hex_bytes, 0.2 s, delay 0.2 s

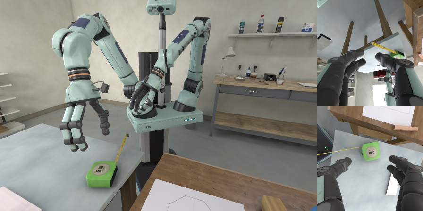R -204 256 415, 18 95 -23, -25 -18 -95, 104, tips 0 -64 177, 15 62 178, -15 62 178. L -96 255 663, -49 80 -34, 57 0 -82, 28, tips 0 26 177, 15 -25 178, -15 -24 178. Camera 395, 0 34 94, 100 -1 0

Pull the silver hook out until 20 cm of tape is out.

done
